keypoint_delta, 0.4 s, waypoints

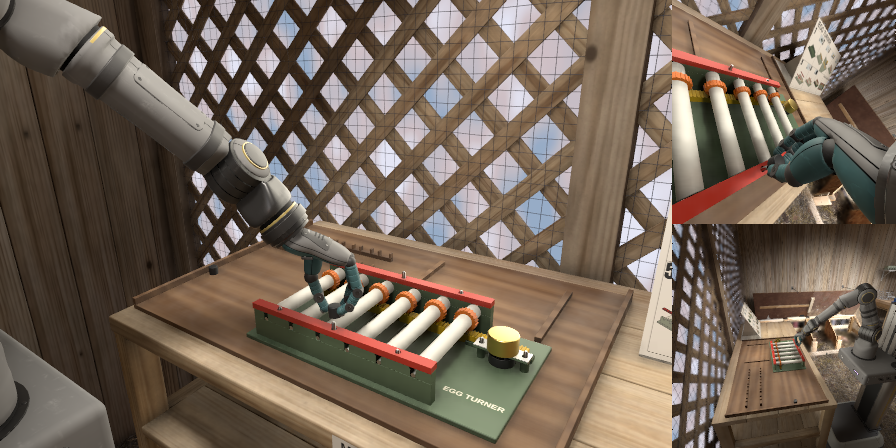R -17 331 607, 2 100 -3, 99 -2 -12, 11, tips 13 28 105, 18 52 105, 3 51 105. Base. Camera 1300, -1 34 94, 100 4 0

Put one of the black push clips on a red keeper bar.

R498508496512500510490501512t502510497i499494498m500498499 B500500500
